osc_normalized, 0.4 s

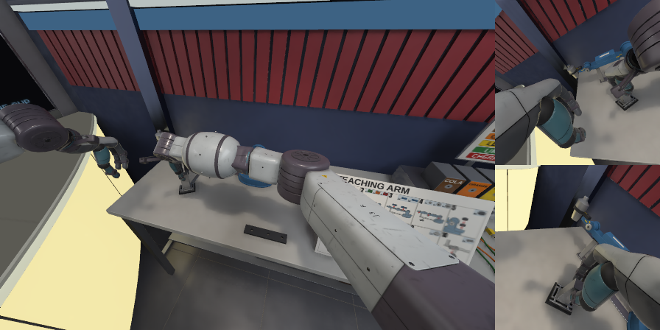R 756 346 947, -1 -3 -100, 96 28 -2, 19, tips 21 38 153, 29 77 154, 6 78 154. L 620 500 1092, 0 -1 -100, -98 -18 0, 28, tips 21 -34 153, 30 -83 154, 5 -82 154. Base. Head 3 39. Camera 185 4 1484, 78 4 -63, 5 -100 0

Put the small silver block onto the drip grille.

[-0.005, -0.010, 0.008, 0.000, 0.000, 0.000, 0.92, 0.000, 0.000, 0.000, 0.000, 0.000, 0.000, 0.000, 0.000, 0.000, 0.000, 0.000, 0.000, 0.000, 0.000, 0.000, 0.53, 0.000, 0.000, 0.000, 0.000, 0.000, 0.000, 0.000, 0.000, 0.000, 0.000, 0.000, 0.000, 0.000, 0.000]
